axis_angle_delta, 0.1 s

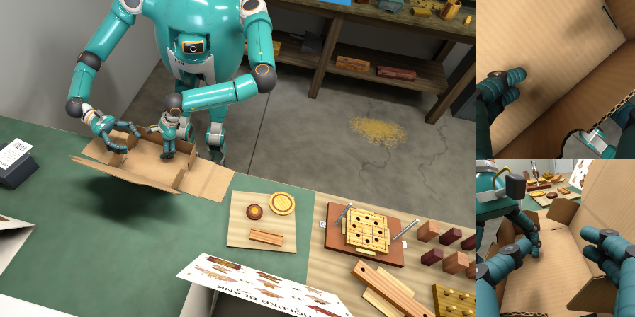R 564 -99 105, 30 94 -18, 95 -31 -5, 55, tips 0 -35 146, 12 34 146, -12 38 146. L 503 -17 28, 6 -30 -95, -79 -60 14, 71, tips 0 45 145, 12 -39 146, -12 -47 145. Base. Camera 1192 344 962, -60 -6 -80, -18 98 7

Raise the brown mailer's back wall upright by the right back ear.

right position: -1.0 -0.1 -1.5; rotation: 0.73 0.17 0.66 2.3; gripper: 4.9; thumb: 0.0 0.5 -0.1; index: 0.0 -0.3 0.0; middle: 0.0 -0.2 0.0
left position: 0.0 0.0 -1.0; rotation: -0.41 0.77 0.50 1.8; gripper: 5.6; thumb: 0.0 -0.5 0.0; index: 0.0 0.0 0.0; middle: 0.0 0.2 0.2
base: 0.0 0.0 0.0
